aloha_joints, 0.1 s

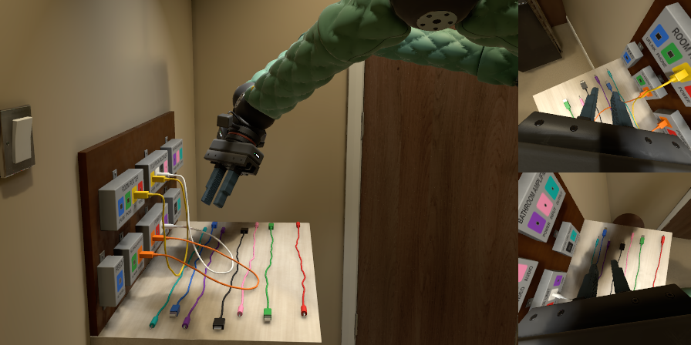R joints 105 28 -118 94 -107 92 -49, 880 -187 1029, 25 -54 -80, -91 -41 0, 24. L joints 108 28 -122 97 69 -83 122, 890 182 1025, 38 46 -80, 77 -64 0, 24. Torso joints 716. Base. Camera 759 1258 1300, 4 -98 -20, -100 -4 0
[1.881, 0.493, -2.127, 1.691, 1.206, -1.441, 2.121, 0.22, 1.829, 0.483, -2.051, 1.635, -1.865, 1.610, -0.847, 0.22, 0.716, 0.000, 0.000, 0.000]

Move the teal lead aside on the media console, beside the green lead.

[1.865, 0.472, -2.123, 1.636, 1.254, -1.503, 2.208, 0.22, 1.812, 0.479, -2.053, 1.569, -1.820, 1.664, -0.768, 0.22, 0.716, 0.000, 0.000, 0.000]
